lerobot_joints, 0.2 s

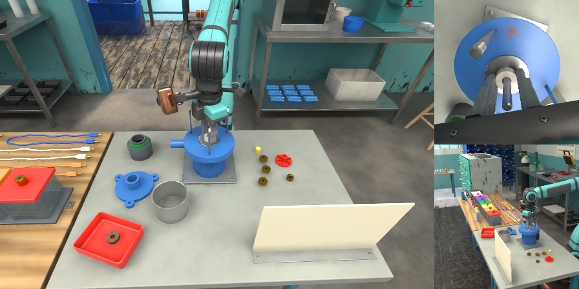R joints 9 -26 126 0 80 51, 388 -53 138, 0 0 -100, 87 50 0, 28. Camera 927 -60 582, -75 4 -66, 4 100 2
{"j1.pos": 9.0, "j2.pos": -25.6, "j3.pos": 126.0, "j4.pos": -0.2, "j5.pos": 79.6, "j6.pos": 50.9, "grip.pos": 26}

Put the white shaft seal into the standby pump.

{"j1.pos": 9.0, "j2.pos": -25.5, "j3.pos": 126.5, "j4.pos": -0.2, "j5.pos": 79.0, "j6.pos": 51.0, "grip.pos": 15}
